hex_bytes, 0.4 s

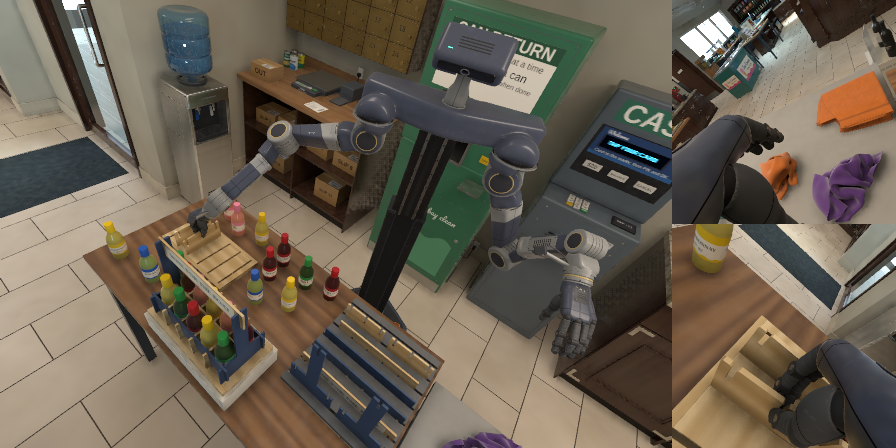R -377 949 887, 2 100 -6, -84 4 54, 1, tips 15 37 124, 23 54 125, 7 52 124, -10 43 56, -22 42 51. L 649 666 411, -7 97 -23, 29 24 93, 96, tips 15 12 123, 21 -106 124, 4 -106 125, -13 -107 122, -28 -104 102. Base. Camera 1013, 11 67 73, 99 -15 0

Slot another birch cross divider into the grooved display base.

7BA7FA8697F48757FFFFF8008008008008008008008008008008008008008008007FF8057FD800800800000800800800800800800800800800800800800800800800800800800
